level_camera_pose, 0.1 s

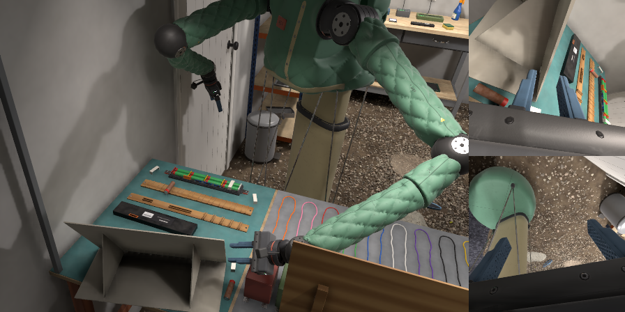R -41 917 1802, 24 96 15, -37 -6 93, 110. L 48 866 766, -84 43 34, 9 -50 86, 30. Base. Camera 1004, 3 57 82, 100 -6 0
R490729701524596515463494593110 L512717442416543534509450586030 B500500500

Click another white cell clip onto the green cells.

L507717442
